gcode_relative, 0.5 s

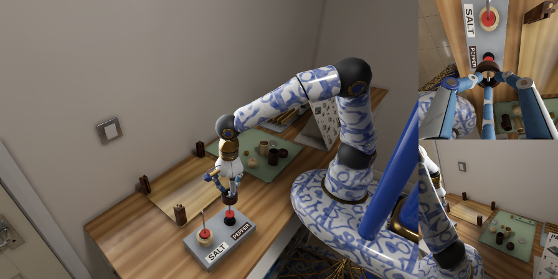R 333 348 200, 0 1 -100, 81 -59 -1, 25, tips 0 -20 147, 19 11 147, -18 10 147. Base. Camera -47 794 812, 59 -58 -56, -72 -69 -6

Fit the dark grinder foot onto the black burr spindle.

G91 G1 X0.0 Y0.3 Z-64.4 A-0.1 B-0.4 C0.0 S10.8
